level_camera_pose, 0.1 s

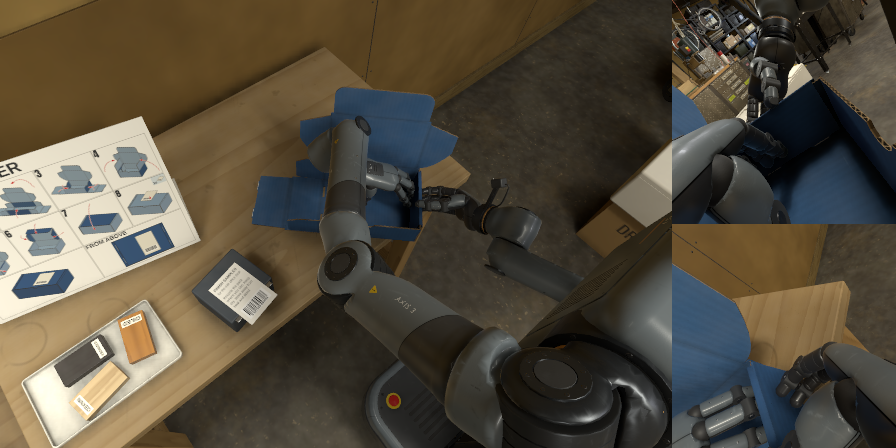R 247 826 510, -94 28 20, 34 62 71, 51, tips 17 13 123, 27 80 124, 6 81 124, -16 81 121. L 162 867 526, 19 98 -1, -98 19 -4, 96, tips 17 9 123, 29 -103 124, 6 -104 125, -18 -107 121. Base. Camera 1694, 5 88 47, 100 -5 0
R562707377406528520534562571051t500500500i500500500m500500500r500500500 L541717382519598499402519496096t500500500i500500500m500500500r500500500 B500500500

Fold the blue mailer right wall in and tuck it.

R560708377406529519532552579039i500496500m500501501 L542719381515599498401515497096t502494502i500497499m500488496
